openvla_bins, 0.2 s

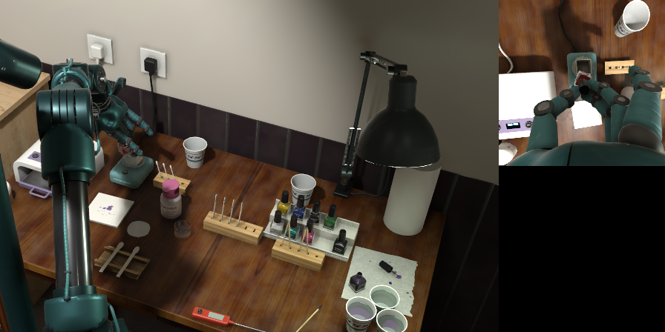R -356 -84 1874, 16 52 84, 92 22 -32, 3, tips 0 -11 142, 35 78 145, 12 16 147, -12 6 145, -35 77 145. Camera 1299, 6 -78 -63

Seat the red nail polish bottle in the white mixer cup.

133 126 134 123 104 113 0 128 128 128 128 128 128 128 127 128 128 128 128 128 128 128
